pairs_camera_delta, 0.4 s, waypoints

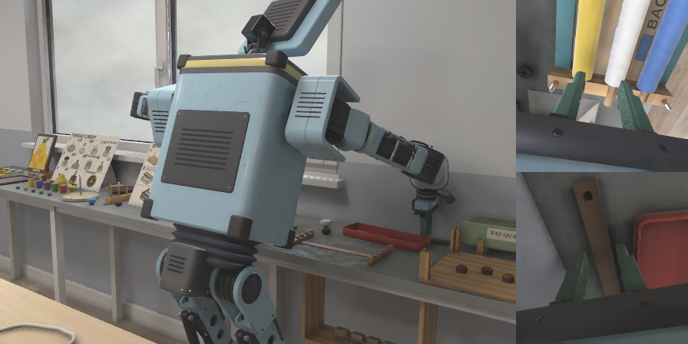R 573 206 1770, 4 98 21, -59 19 -79, 34. L -111 28 1971, 0 99 16, -61 12 -78, 40. Base. Camera 1274, 1 -99 -16

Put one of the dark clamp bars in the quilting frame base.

R: position x=-4 y=+1 z=+4 rotation rx=+0.0 ry=+0.5 rz=+0.6 | L: position x=+1 y=+0 z=+0 rotation rx=+0.3 ry=+0.1 rz=+0.1 | base forward=+0 left=+0 turn_left=+0.0
